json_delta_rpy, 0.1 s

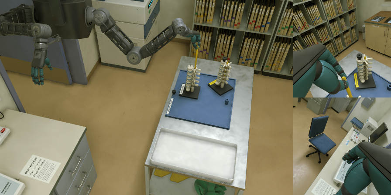R 591 72 590, 3 2 -100, 99 -12 3, 96, tips 15 -12 123, 21 106 124, 4 106 125, -13 107 122. L 83 865 430, 18 29 -94, 82 -58 -2, 0, tips 14 -37 124, 17 -56 126, 7 -45 63, -10 -43 55. Base. Camera 1668 710 1604, -68 -8 -72, -9 100 -2

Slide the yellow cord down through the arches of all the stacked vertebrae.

{"left": {"position": {"x": 0.1, "y": 0.2, "z": -13.3}}}
